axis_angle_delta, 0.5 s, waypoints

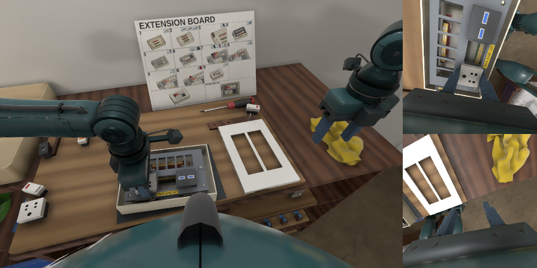R 399 -300 162, 0 -1 -100, 9 -100 1, 60. L 329 130 78, 0 0 -100, -99 -14 0, 44. Base. Head 0 49. Camera 107 0 503, 66 0 -75, 0 -100 0

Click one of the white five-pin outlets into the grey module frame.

right position: 0.0 0.0 0.0; rotation: -0.58 0.18 -0.80 0.1
left position: 0.0 0.0 -1.0; rotation: 0.12 0.99 -0.03 0.5; gripper: 3.4
base: 0.0 0.0 0.0
head: -0.1 0.0
